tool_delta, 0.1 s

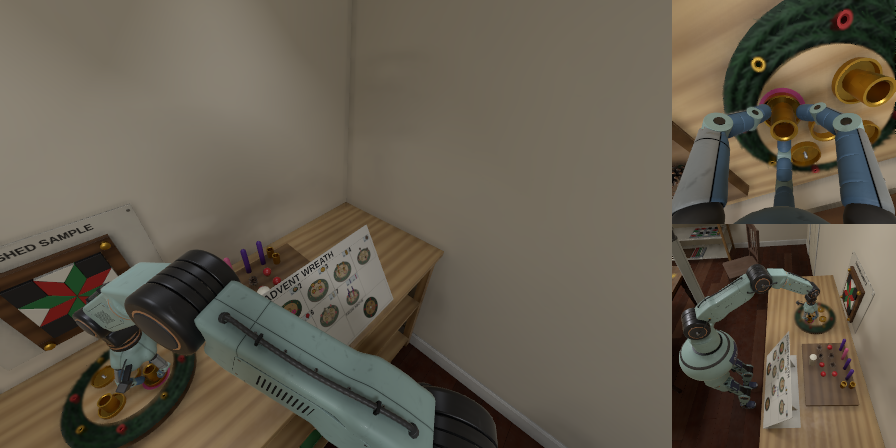R -485 710 305, -6 100 -2, -99 -5 14, 34, tips 0 -25 147, 22 12 146, -22 13 147. Base. Camera 782, 0 60 80, 100 0 0

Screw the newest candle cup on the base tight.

R500500500500500446499t500500500i500500500m500500500
